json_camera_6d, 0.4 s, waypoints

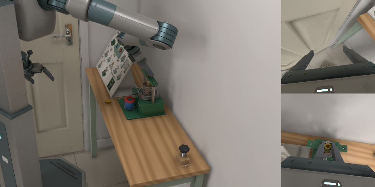R 51 -111 1815, 49 64 59, 31 51 -81, 28. L -624 -85 2144, 25 45 86, 97 -12 -22, 128. Base. Camera 1059, 5 -85 -52
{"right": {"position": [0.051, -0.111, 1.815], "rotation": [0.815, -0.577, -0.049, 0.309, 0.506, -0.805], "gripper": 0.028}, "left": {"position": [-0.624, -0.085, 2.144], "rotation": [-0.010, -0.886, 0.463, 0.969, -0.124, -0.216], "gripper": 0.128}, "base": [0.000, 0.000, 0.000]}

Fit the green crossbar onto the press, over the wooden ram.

{"right": {"position": [0.050, -0.101, 1.821], "rotation": [0.815, -0.578, -0.050, 0.309, 0.507, -0.805], "gripper": 0.019}, "left": {"position": [-0.624, -0.085, 2.144], "rotation": [-0.010, -0.886, 0.463, 0.969, -0.124, -0.216], "gripper": 0.128}, "base": [0.000, 0.000, 0.000]}
